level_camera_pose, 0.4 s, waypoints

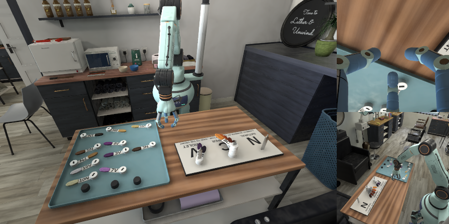R -23 496 672, 1 100 -1, 14 -1 -99, 41, tips 0 -29 146, 25 14 147, -25 14 146. Base. Camera 567, -2 53 85, 100 3 0
R494624418501600499514499401041t500500500i500500500m500500500 B500500500

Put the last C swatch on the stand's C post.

R467631434500600500531500405041t500499500i501500500
